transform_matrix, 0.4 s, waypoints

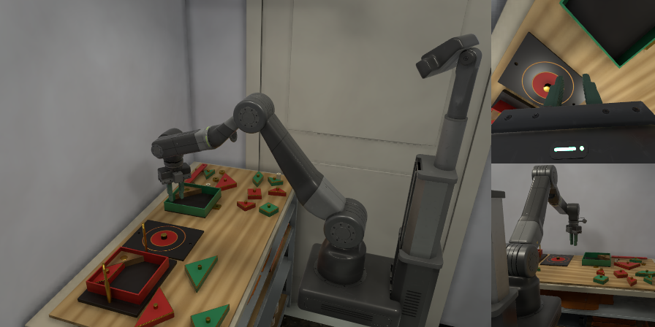R 685 -83 135, 0 1 -100, -66 -75 -1, 30. Base. Camera 19 1072 896, 29 -85 -43, -95 -32 0
matrix: 0.751 -0.661 0.004 0.685 -0.661 -0.751 0.006 -0.083 -0.002 -0.007 -1.000 0.135; gripper: 0.030
base: 0.000 0.000 0.000

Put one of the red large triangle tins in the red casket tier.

matrix: 0.517 -0.856 0.006 0.662 -0.856 -0.517 -0.002 -0.221 0.005 -0.004 -1.000 0.127
